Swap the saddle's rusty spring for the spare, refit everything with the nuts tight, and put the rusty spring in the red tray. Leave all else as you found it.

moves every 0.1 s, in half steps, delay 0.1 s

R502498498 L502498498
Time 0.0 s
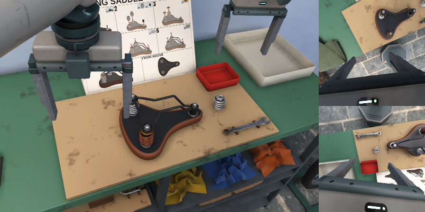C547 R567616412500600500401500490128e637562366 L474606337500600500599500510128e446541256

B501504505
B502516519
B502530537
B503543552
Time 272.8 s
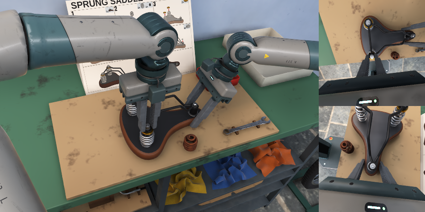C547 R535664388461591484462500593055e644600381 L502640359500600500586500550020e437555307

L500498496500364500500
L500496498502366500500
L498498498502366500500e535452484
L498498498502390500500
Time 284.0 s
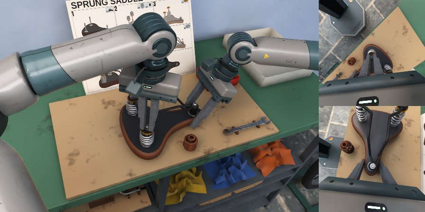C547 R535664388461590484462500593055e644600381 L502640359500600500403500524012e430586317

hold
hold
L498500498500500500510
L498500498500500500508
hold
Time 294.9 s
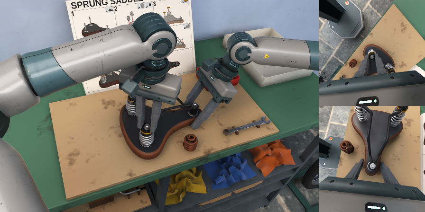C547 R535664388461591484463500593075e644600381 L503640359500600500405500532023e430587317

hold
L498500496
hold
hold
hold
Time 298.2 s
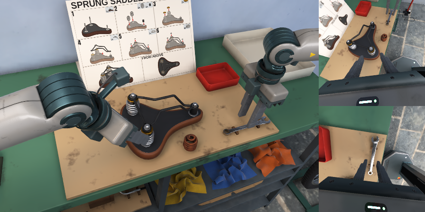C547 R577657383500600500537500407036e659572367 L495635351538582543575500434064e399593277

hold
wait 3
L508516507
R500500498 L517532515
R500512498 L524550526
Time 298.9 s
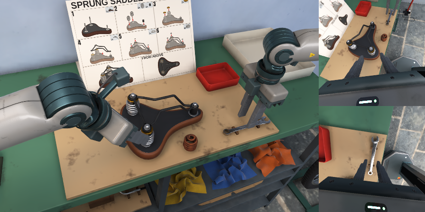C547 R577657383500600500537500407036e659572367 L495635351538582543575500434064e399593277

R498526498 L528558530
R498536496 L530560532
R498538496 L528558530
R500534496 L523546523
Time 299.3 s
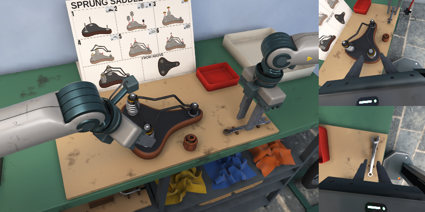C547 R577661383500600500537500407036e659573368 L500645356538582543575500434064e401598284

R500526496 L517534515
R500514496 L510518507
hold
L502500500
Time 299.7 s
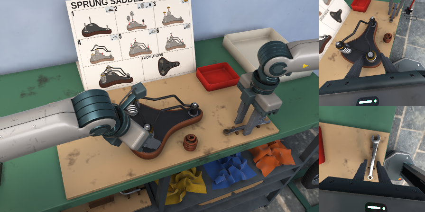C547 R577666382500600500537500407036e658576369 L503652360538582543575500434064e404603289

hold
R500498498500500500464 L500498498500500500460
L500498498500500500460
L500498498500500500460
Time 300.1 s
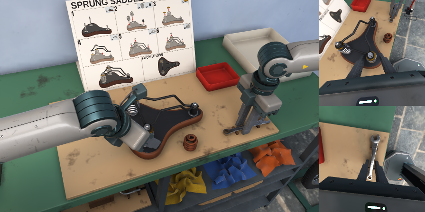C547 R577666382500600500537500407013e658576369 L503652360538582543575500434041e404603289

R500498498 L500498498500500500490
L500498498500500500490
L500498498500500500490
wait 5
R500474498
R500446498e501474490
R500410498e503460482
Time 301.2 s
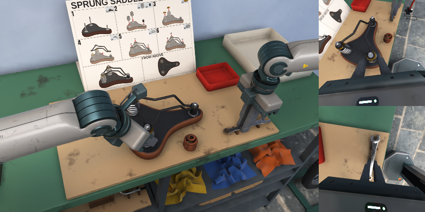C547 R577664382500600500537500407012e658576369 L503652360538582543575500434038e404603289

R498388500500494500500e501450478
R489396509500460500500e491462487
R481420521500420498500e478478503
R474456530500388498500e467498518
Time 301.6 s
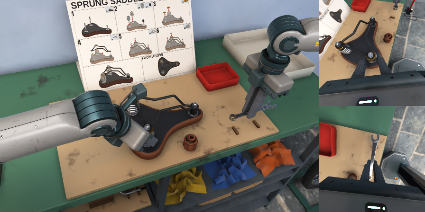C547 R576647383499600500548500412012e660569365 L503652360538582543575500434038e404603289

R470480534500374498500e464510526
R470492536500368500500e466518528
R470496536500368502500e466520526
R470498536500368502500e466522526
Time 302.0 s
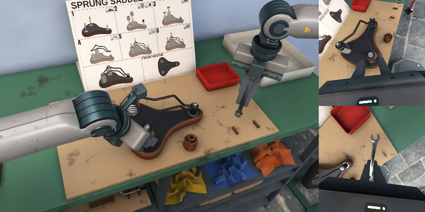C547 R571643390500600499595499468012e654569369 L503652360538582543575500434038e404603289

R470498536502368500500e464522526
R470498536502366500500e462522526
R470498536502366500500e462522524
R470498536500366502500e460522524
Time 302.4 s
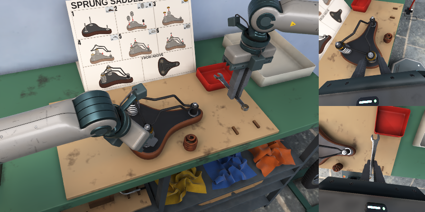C547 R566643396501600500589500546012e648572373 L503652360538582543575500434038e404603289

R468498536500366502500e463522522
R470498534500368502500e463522522
R470498534502368500500e461522522
R470498536502368500500e459518519
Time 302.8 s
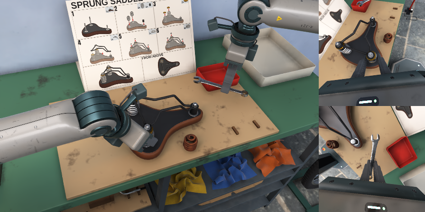C547 R561643403500600499530501596012e642576376 L503652360538582543575500434038e404603289

R470498536502368500500
R470498534500370500500
R472502532500378502500
R476514527500398500500
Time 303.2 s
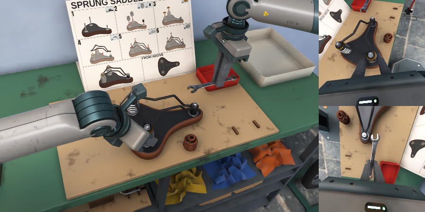C547 R555643409500600500454501589012e636579380 L503652360538582543575500434038e404603289

R483528521502422500500
R489534511502452500500
R496532504
R500520498
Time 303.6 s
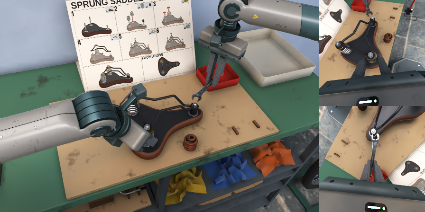C547 R552648413500600500420500561012e632584382 L503652360538582543575500434038e404603289

Re496502502
hold
R500498498500500500500
hold
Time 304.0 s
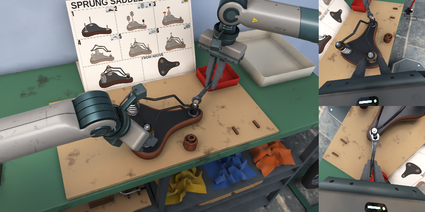C547 R553650413500600500420500560012e632585382 L503652360538582543575500434038e404603289

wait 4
R502500496
R500500494
R501500492
R499500490
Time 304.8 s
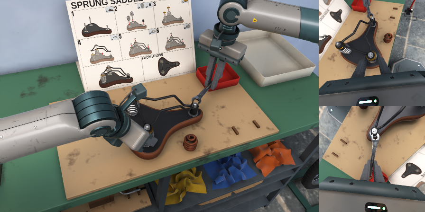C547 R552650413500600500420500560012e632585382 L503652360538582543575500434038e404603289

hold
R502498494
R504498494
R504498494
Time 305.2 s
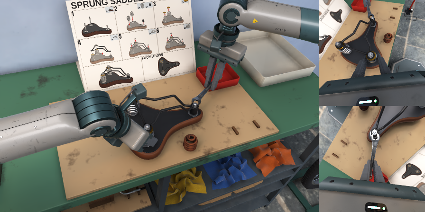C547 R552650412500600500420500560012e632585382 L503652360538582543575500434038e404603289

R505498492502504498500
R505498490500506498500
R507500486500510500500
R507500482500512500500
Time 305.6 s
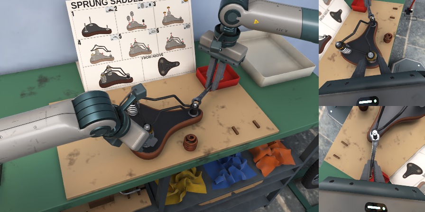C547 R553650411500600500422500562012e633585382 L503652360538582543575500434038e404603289

R505500478500514500500
R502500474500514498500
R498498474500512500500
R494498474500510500500
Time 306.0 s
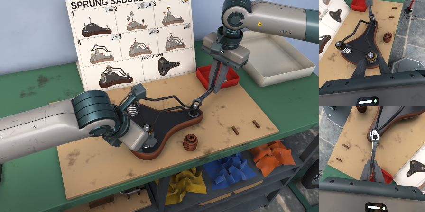C547 R555650409501600501427500568012e635584381 L503652359538582542574500433038e403603289

hold
R489498483498504502500
hold
R489498487
hold
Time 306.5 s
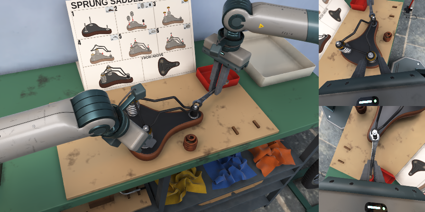C547 R555650407502600501429500571012e636584381 L502652359538583542574500433038e403602289

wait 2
R494498498
R499498510
R505498518
R509498521
R509498515
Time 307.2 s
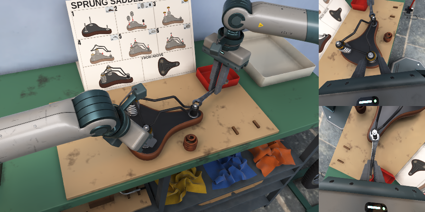C547 R555651409501600500429500571012e636585381 L503652359537583542575500434038e404602289

hold
hold
hold
hold
hold
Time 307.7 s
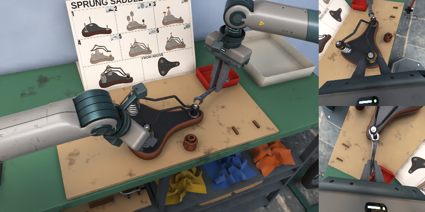C547 R556651411500600500430500571012e636585381 L503652360537583542575500434038e404602290

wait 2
R494498500500492500500
R488498501500484500500
R484498501500482500500
R486498499500482500500
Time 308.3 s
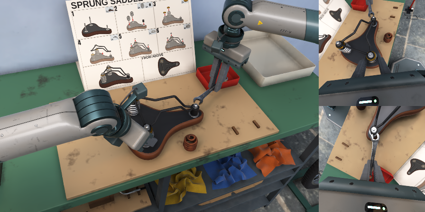C547 R555651411500600500426500567012e635585381 L503652360537583542575500434038e404602290

hold
R496496498
R498496496
R498496494
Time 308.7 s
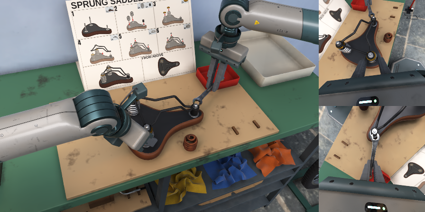C547 R554651411501600500422500562012e634585382 L503652360537583542575500434038e404602290

R499498492
R500498494
R502498494
R505498492500502502500
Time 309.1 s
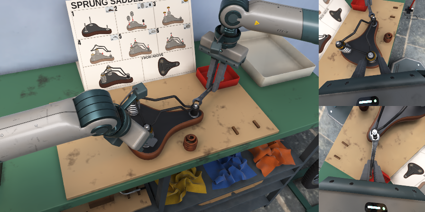C547 R553651410501600500422500562012e633585382 L503652360537583542575500434038e404602290

R505498492500504502500
R505498490500504500500
R505498488498508500500e496494500
R503498484498512500500
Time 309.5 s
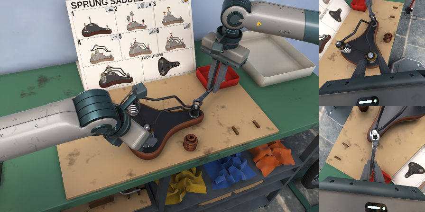C547 R554651409500600501423500564012e635585381 L503652360538582542575500434038e404602290

R501498478498514500500
R500498474500514500500
R496498472500512502500
R494498472498510502500
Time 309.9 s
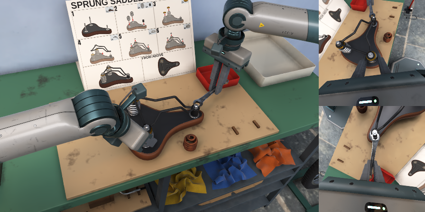C547 R556651407501600501429500571012e636584381 L503652359538582542574500433038e403602289

hold
hold
hold
R487498487498502504500
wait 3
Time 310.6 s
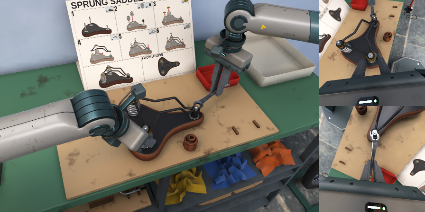C547 R556651406501600501431500572012e637584380 L502652359537583542574500433038e403602289

R492498497
R499498508
R505496516
R509496519
R509496515
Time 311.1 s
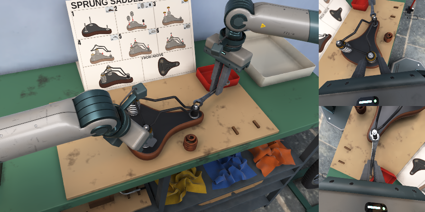C547 R556651408500600500431500572012e637584381 L503652359537583542575500434038e404602290

R506498506
hold
hold
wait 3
R492500497500488500500
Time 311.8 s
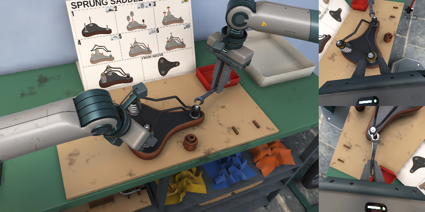C547 R557651409500600500431500573012e638585380 L503652360537583542575500434038e404602290

R486502499500478500500
R486502499500480500500
hold
R496498496
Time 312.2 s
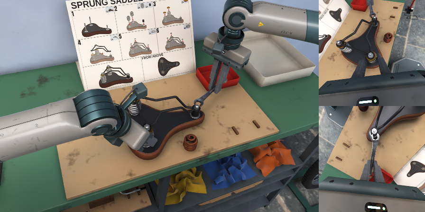C547 R555651409500600500425500566012e636585381 L503652360537583542575500434038e404602290

R499498492
hold
R500498494
R502498494
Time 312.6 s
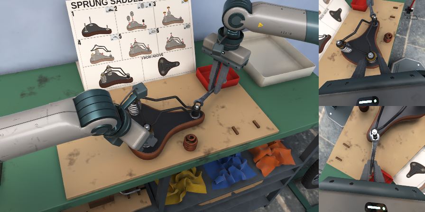C547 R555651409500600500424500565012e636585381 L503652360537583542575500434038e404602290

R503498492500502500500
R503498490500504500500
R503498490500504500500
R503498486500508500500
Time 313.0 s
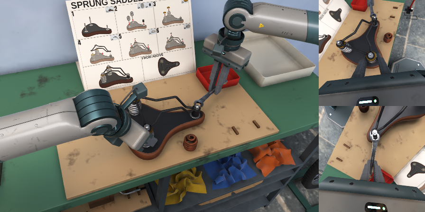C547 R555651408500600500425500566012e636585381 L503652360537582542575500434038e404602290

R503498482500512500500
R501498478500514500500
R498498474498514500500
R496498472498512502500
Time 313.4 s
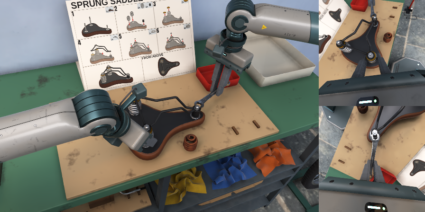C547 R557651406501600501430500571012e637585381 L503652359538582542574500433038e404602289

R492498473498512502500
hold
R489498483
hold
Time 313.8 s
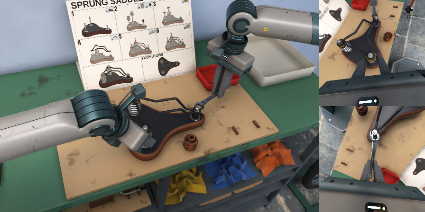C547 R557651404502600501433500574012e638584380 L502652359537583542575500434038e403602289

R487498487
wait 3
R492498499498500504500
R497498512498496504500
R497496522498486504500e490500503
R494494526498478504500
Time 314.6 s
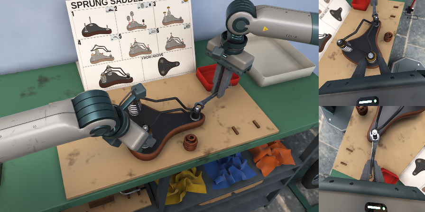C547 R557651405501600500432500573012e638585380 L502652359537583543576500435037e404602289

R497494520500480502500
hold
R500496500
R500496498
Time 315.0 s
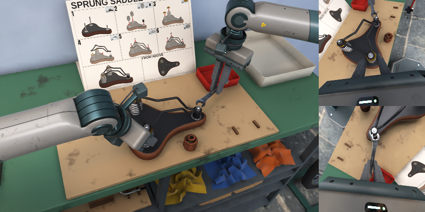C547 R556651408500600500425500566012e637584381 L503652360537583542575500434037e404602290

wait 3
R500498494
R501498492
R499498490
R499498490
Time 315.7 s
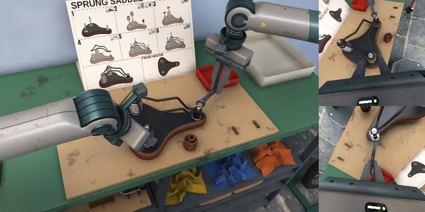C547 R556651408500600500425500566012e637584381 L503652360537583542575500434037e404602290

hold
R500498494
R502498494
R504496494500502500500
